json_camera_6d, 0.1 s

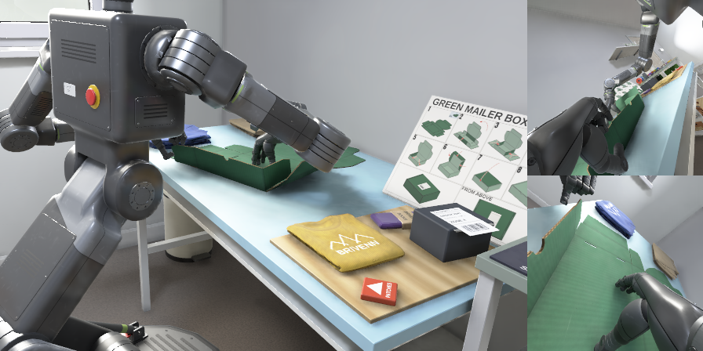R 3 -23 1464, -4 93 37, -49 -34 80, 96, tips 15 -14 122, 21 105 124, 5 105 124, -13 107 122, -28 104 102. L -253 -74 1446, 67 74 0, -65 60 47, 27, tips 16 -18 107, 16 -76 107, 6 -44 74, -10 -41 66, -21 -39 60. Base. Camera 1253, 4 -94 -34
{"right": {"position": [0.003, -0.023, 1.464], "rotation": [-0.870, 0.152, -0.469, -0.492, -0.344, 0.800], "gripper": 0.096, "thumb": [0.015, -0.014, 0.122], "index": [0.021, 0.105, 0.124], "middle": [0.005, 0.105, 0.124], "ring": [-0.013, 0.107, 0.122], "little": [-0.028, 0.104, 0.102]}, "left": {"position": [-0.253, -0.074, 1.446], "rotation": [-0.345, 0.315, -0.884, -0.654, 0.595, 0.467], "gripper": 0.027, "thumb": [0.016, -0.018, 0.107], "index": [0.016, -0.076, 0.107], "middle": [0.006, -0.044, 0.074], "ring": [-0.010, -0.041, 0.066], "little": [-0.021, -0.039, 0.060]}, "base": [0.000, 0.000, 0.000]}

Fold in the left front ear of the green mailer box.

{"right": {"position": [0.002, -0.004, 1.465], "rotation": [-0.865, 0.143, -0.481, -0.501, -0.301, 0.811], "gripper": 0.096, "thumb": [0.015, -0.009, 0.123], "index": [0.021, 0.106, 0.124], "middle": [0.004, 0.109, 0.126], "ring": [-0.012, 0.107, 0.122], "little": [-0.027, 0.104, 0.102]}, "left": {"position": [-0.242, -0.084, 1.474], "rotation": [-0.345, 0.313, -0.885, -0.654, 0.596, 0.466], "gripper": 0.027, "thumb": [0.016, -0.018, 0.107], "index": [0.016, -0.076, 0.108], "middle": [0.006, -0.044, 0.074], "ring": [-0.010, -0.041, 0.067], "little": [-0.021, -0.039, 0.060]}, "base": [0.000, 0.000, 0.000]}
